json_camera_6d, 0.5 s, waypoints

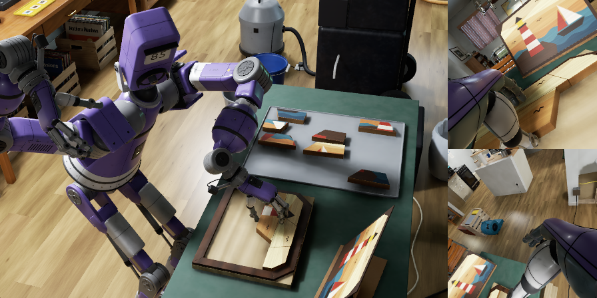R -278 -47 1180, 83 36 42, -9 84 -54, 96, tips 15 -12 123, 21 106 124, 4 106 125, -13 107 122. L 128 196 1587, 28 81 51, -91 5 41, 60, tips 15 -9 125, 24 -84 126, 6 -84 125, -10 -40 65. Base. Camera 1151, -4 -80 -59
{"right": {"position": [-0.278, -0.047, 1.180], "rotation": [0.544, -0.415, -0.729, -0.086, 0.837, -0.541], "gripper": 0.096, "thumb": [0.015, -0.012, 0.123], "index": [0.021, 0.106, 0.124], "middle": [0.004, 0.106, 0.125], "ring": [-0.013, 0.107, 0.122]}, "left": {"position": [0.128, 0.196, 1.587], "rotation": [-0.312, 0.578, -0.754, -0.908, 0.050, 0.415], "gripper": 0.060, "thumb": [0.015, -0.009, 0.125], "index": [0.024, -0.084, 0.126], "middle": [0.006, -0.084, 0.125], "ring": [-0.010, -0.040, 0.065]}, "base": [0.000, 0.000, 0.000]}

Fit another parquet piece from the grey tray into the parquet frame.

{"right": {"position": [-0.278, -0.047, 1.180], "rotation": [0.544, -0.415, -0.729, -0.086, 0.837, -0.541], "gripper": 0.096, "thumb": [0.015, -0.012, 0.123], "index": [0.021, 0.106, 0.124], "middle": [0.004, 0.106, 0.125], "ring": [-0.013, 0.107, 0.122]}, "left": {"position": [0.125, 0.153, 1.565], "rotation": [-0.232, 0.529, -0.816, -0.918, 0.159, 0.364], "gripper": 0.067, "thumb": [0.015, -0.006, 0.125], "index": [0.024, -0.088, 0.125], "middle": [0.006, -0.087, 0.125], "ring": [-0.010, -0.040, 0.066]}, "base": [0.000, 0.000, 0.000]}
